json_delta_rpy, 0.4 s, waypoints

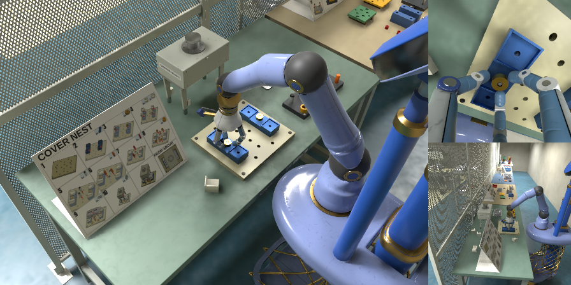R 443 77 58, -2 1 -100, -2 -100 -1, 33, tips 0 -25 146, 20 12 146, -20 13 146. Base. Camera -164 778 1146, 45 -47 -76, -72 -69 0

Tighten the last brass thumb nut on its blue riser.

{"arm": {"position": {"x": -0.1, "y": 0.4, "z": -1.7}, "rotation": {"roll": 0.1, "pitch": 0.1, "yaw": -0.3}, "grip": 0.16, "thumb": {"thumb_x": 0.0, "thumb_y": 7.4, "thumb_z": 0.0}, "index": {"index_x": -3.7, "index_y": -3.1, "index_z": 0.5}, "middle": {"middle_x": 4.6, "middle_y": -3.7, "middle_z": 0.3}}}
